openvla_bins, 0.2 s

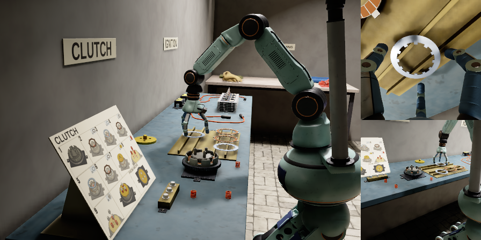R 52 49 1658, -4 97 24, -100 -3 -7, 111, tips 0 -75 148, 50 29 146, -50 29 146. Base. Camera 476, 3 -97 -24

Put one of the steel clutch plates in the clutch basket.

126 128 130 127 153 134 200 128 128 128 128 128 128 128 128 128 128 128 128
